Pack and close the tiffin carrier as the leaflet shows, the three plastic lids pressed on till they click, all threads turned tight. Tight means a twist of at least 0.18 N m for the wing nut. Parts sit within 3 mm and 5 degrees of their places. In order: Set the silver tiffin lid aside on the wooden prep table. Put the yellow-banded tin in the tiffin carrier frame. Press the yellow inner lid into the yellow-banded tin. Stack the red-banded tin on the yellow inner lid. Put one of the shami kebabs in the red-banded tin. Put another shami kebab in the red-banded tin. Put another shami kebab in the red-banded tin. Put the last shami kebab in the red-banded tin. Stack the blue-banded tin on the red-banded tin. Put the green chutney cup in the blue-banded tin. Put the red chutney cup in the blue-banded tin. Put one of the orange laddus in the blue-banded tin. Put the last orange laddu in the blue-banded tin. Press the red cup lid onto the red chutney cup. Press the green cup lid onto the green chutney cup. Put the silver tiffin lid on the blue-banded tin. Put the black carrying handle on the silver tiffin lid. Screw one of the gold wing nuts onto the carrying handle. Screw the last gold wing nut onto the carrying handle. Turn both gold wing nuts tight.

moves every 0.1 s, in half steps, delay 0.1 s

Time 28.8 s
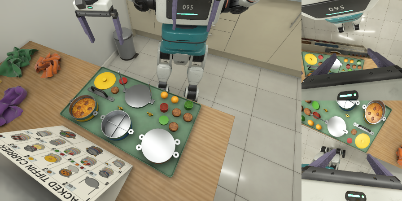C559 R448604394500600500402500520128e432544466 L540596395499600500598500480128e615541394

hold
B503500495
B509500481
B517499463
R496502500 B524499448
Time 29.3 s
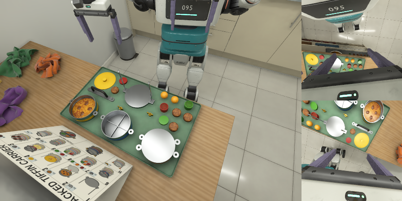C559 R447603395500600500402500522128e432544467 L539596394499600500598501478128e613541391

B529499439
L498500500 B530498436
B527498441
B522499452
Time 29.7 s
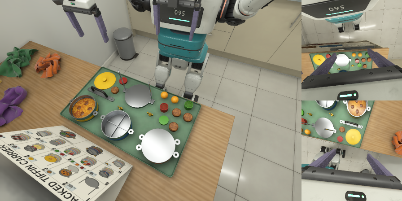C559 R429604404500600500409500541128e429544477 L520596385499600500591501459128e594541370

B515500467
B507500485
R504498498 L504500500
hold
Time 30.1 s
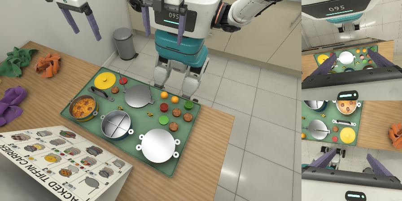C559 R423604408501600500412501548128e429544483 L511596382500600500588500452128e581541359

hold
hold
L498500500
hold
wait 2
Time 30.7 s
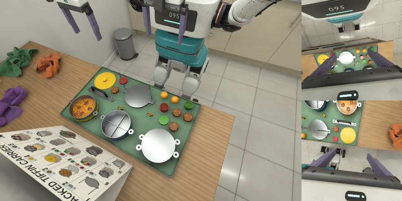C559 R423603408500600500412500548128e429544483 L512596383499600500588500452128e582541359

hold
R498498502498504500500
R496496506496508498500
R494496508494514496500
R492496510494518496500
R492494512492522496500e503506528
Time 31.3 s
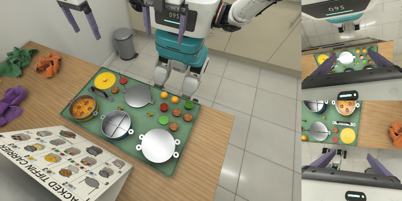C559 R423603409502600497415503553128e429545485 L512596383499600500588501452128e582541359

R492492514490526494500e505508534
R490490516488530490500e501514538
R490490516486534488500e499520542
R490492516486536486500e499524544
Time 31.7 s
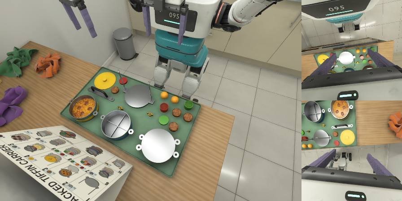C559 R421601412506599489427512568128e429547492 L512596383499600500588501452128e582541359

R494494516486538484500e497530546
R496494514485540480500e497534546
R498494512485540478500
R500496510485542474500
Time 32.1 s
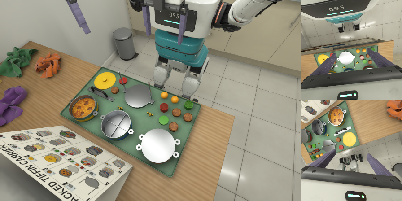C559 R419600415513596475452528583128e428554502 L512596383499600500588501452128e582541359

R504496504485542470500
R508496498485540466500
R514496494485536462500
R518494488487534460500e485560522
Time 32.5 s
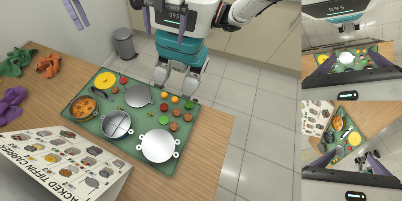C559 R420599416524588458488545588128e427565511 L512596383499600500588501452128e582541359

R525492481489532458500e482562512
R531490477493528456500e480562503
R537486473495524454500e478562495
R543484469497520452500e476558485
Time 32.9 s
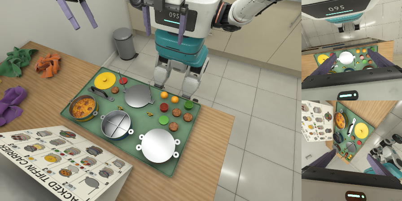C559 R425597412538573444525550583128e423579514 L512596383499600500588501452128e582541359

R547484465501514454500e475556479
R549488465505510458500e471550467
R549498463511506462500e469542459
R547512463517500470500e469536449
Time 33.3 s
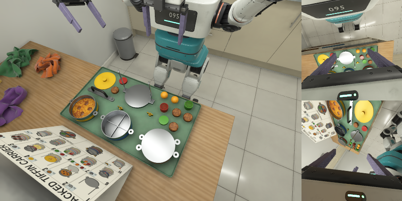C559 R435594405554558439550537579128e418591510 L512596383499600500588501452128e582541359

R543530461521496481500e470526441 Le502498500
R537550461524494493500e474520435
R533564463528494505500e474508431 Le500500502
R527572467530492513500e480496433 Le498500502
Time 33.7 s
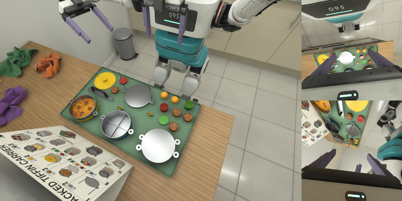C559 R444599397563558449552517583128e411597497 L512596383499600500588500452128e582541359

R521570475528492517500e486488436
R513568478527494521500e490482440
R506566482525494527500e492478444
R500558486523496529500e496470444
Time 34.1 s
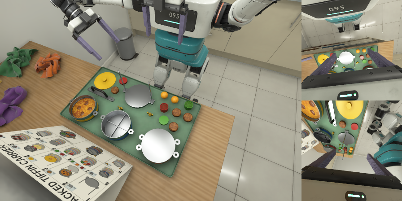C559 R449615391558574467546504588128e407595483 L512596383499600500588500452128e582541360

R494554492523498531500e499466448
R486546494521498531500e501466454
R480538495519500531500e503466460
R476532497517500530500e505464464
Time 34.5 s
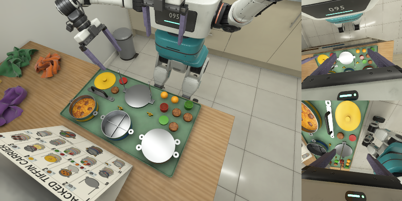C559 R448627389540590482544498590128e407588471 L512596383500600500588500452128e582541360

R472526501515502530500e507466470
R470520501513502528500e509466474
R472514501511502524500e509470478
R472510501509502522500e508472482
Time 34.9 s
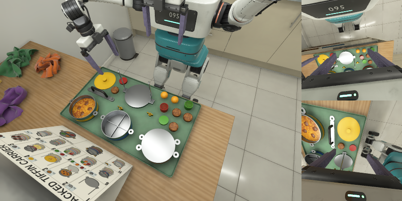C559 R443632388521597492545498589128e408580464 L512596382500600500588500452128e582541359

R476506501507502520500e508474486
R478504503506502516500e506482490
R484502504504502512500e506484492
R488500502502502508500
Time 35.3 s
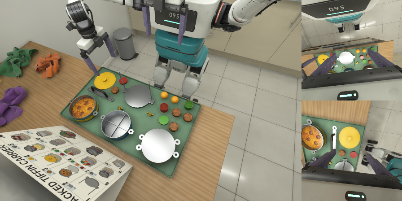C559 R437634389504600499547499588128e410575461 L512596383499600500588500452128e582541359

R494500500
hold
hold
R494504488500500500460 L502506490500492500460
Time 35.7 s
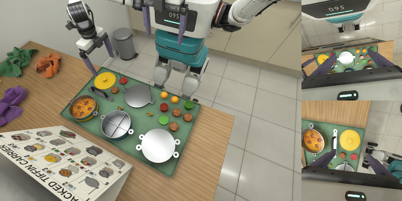C559 R435634389500600500548500588128e411574460 L512596383499600500588500452128e582541359

R483510474500500500460 L505514476502482498460
R467522447500500500460 L507528454504468498460
R454532427500500502460 L508540434506454498500
R444538410500500502460 L510552416508440498500
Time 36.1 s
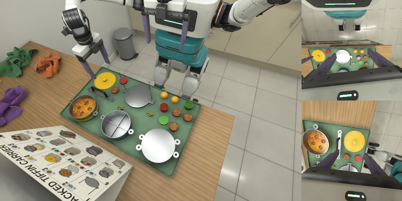C559 R430637381500600500548500588092e411575456 L513600376500600502595500469120e584543357

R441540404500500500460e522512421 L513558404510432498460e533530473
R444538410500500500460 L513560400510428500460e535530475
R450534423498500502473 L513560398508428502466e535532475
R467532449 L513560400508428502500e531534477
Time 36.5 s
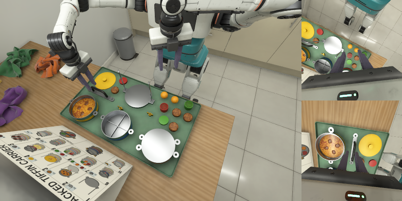C559 R418646362501600501548499588018e416578438 L515613355498599510598500520040e591549351

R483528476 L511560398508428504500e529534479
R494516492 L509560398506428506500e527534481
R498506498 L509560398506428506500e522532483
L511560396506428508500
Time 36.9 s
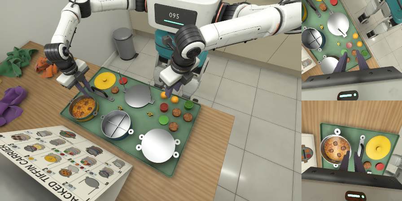C559 R415650357500600500548500588018e418581432 L517624335490599513578500563036e597557346

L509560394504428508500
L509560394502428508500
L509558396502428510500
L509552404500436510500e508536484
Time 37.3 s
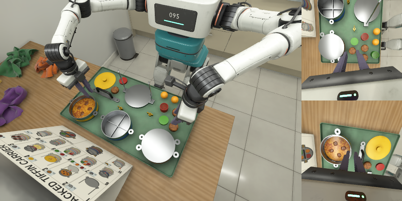C559 R415651357500600500548500588018e418581432 L519638312478597508534499594036e600565342

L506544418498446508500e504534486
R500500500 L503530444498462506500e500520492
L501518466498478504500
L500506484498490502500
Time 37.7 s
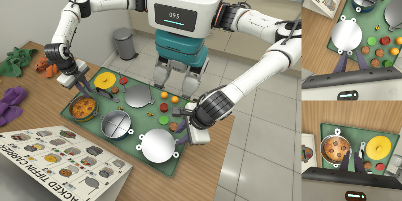C559 R415651357500600500548500588018e418581432 L521648294471596498492499600036e601572340

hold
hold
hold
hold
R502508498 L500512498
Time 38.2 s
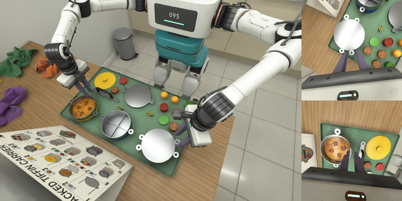C559 R415650357500600500548500588018e418581432 L521648293470595497489500599036e601572340

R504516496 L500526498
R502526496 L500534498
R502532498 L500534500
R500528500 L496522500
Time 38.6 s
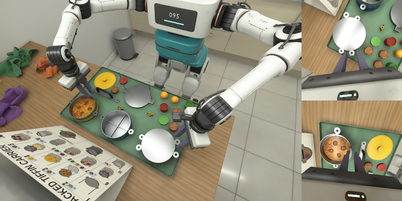C559 R415653356500600500548500588018e418582431 L521653293471596497489500599036e600574339

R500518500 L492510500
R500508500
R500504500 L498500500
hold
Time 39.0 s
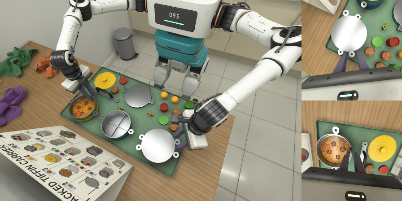C559 R415658356500600500548500588018e418584431 L520656293471596497489500599036e599575338

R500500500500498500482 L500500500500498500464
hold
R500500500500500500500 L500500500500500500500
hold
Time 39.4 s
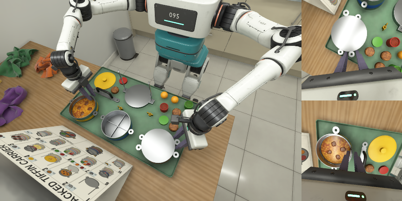C559 R415658356500600500547500588018e418584431 L520656293471596497488500599024e599575338

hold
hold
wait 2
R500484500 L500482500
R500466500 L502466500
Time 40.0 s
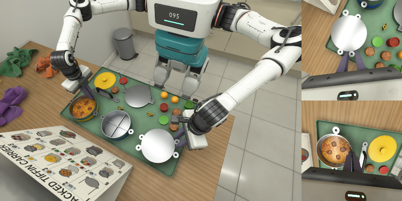C559 R415658356500600500548500588004e418584431 L520656293471596497488500599024e599575338

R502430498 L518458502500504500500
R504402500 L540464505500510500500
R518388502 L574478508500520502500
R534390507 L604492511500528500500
